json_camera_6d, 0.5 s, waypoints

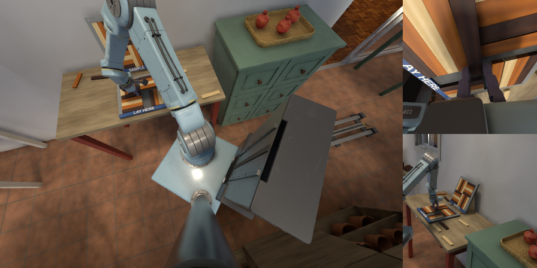R -373 -237 778, 9 25 96, -29 -92 27, 22. Camera 685, 0 -37 -93
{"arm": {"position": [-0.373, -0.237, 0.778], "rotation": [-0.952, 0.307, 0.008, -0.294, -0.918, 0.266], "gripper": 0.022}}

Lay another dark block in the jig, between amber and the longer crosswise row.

{"arm": {"position": [-0.376, -0.234, 0.787], "rotation": [-0.955, 0.293, -0.044, -0.289, -0.892, 0.347], "gripper": 0.000}}
